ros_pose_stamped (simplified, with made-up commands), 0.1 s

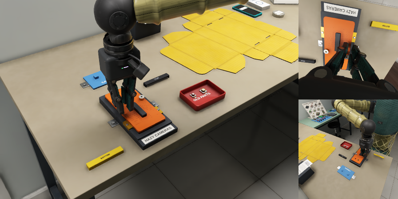R 722 115 64, 0 -1 -100, 1 100 -1, 13. Base. Camera 205 328 536, 67 -37 -64, -48 -88 1
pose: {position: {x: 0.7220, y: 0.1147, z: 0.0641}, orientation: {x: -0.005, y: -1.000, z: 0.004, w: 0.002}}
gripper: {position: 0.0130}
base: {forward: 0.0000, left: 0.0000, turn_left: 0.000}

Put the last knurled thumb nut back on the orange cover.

pose: {position: {x: 0.7219, y: 0.1157, z: 0.0579}, orientation: {x: -0.005, y: -1.000, z: 0.003, w: 0.004}}
gripper: {position: 0.0088}
base: {forward: 0.0000, left: 0.0000, turn_left: -0.001}
